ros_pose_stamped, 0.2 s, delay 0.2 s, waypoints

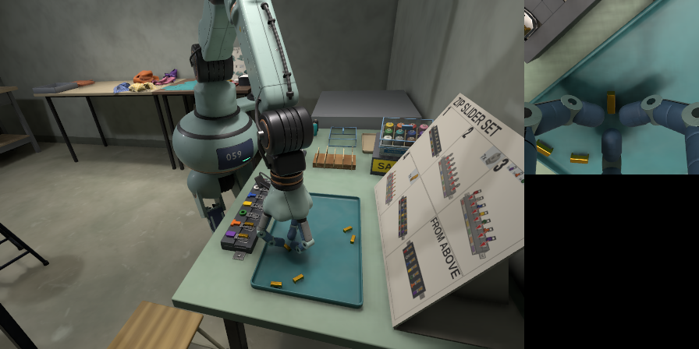R 529 -136 24, 0 -1 -100, 47 88 -1, 16, tips 0 -16 133, 14 8 133, -14 8 133. Base. Camera 878 -403 433, -75 46 -48, 56 82 -8
pose: {position: {x: 0.5294, y: -0.1363, z: 0.0235}, orientation: {x: -0.242, y: -0.970, z: 0.003, w: 0.001}}
gripper: {position: 0.0159}
thumb: {thumb_x: 0.0000, thumb_y: -0.0159, thumb_z: 0.1328}
index: {index_x: 0.0140, index_y: 0.0080, index_z: 0.1328}
middle: {middle_x: -0.0136, middle_y: 0.0080, middle_z: 0.1329}
base: {forward: 0.0000, left: 0.0000, turn_left: 0.000}

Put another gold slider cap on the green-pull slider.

pose: {position: {x: 0.5294, y: -0.1363, z: 0.0215}, orientation: {x: -0.242, y: -0.970, z: 0.003, w: 0.001}}
gripper: {position: 0.0149}
index: {index_x: 0.0139, index_y: 0.0079, index_z: 0.1328}
middle: {middle_x: -0.0132, middle_y: 0.0081, middle_z: 0.1321}
base: {forward: 0.0000, left: -0.0003, turn_left: -0.001}
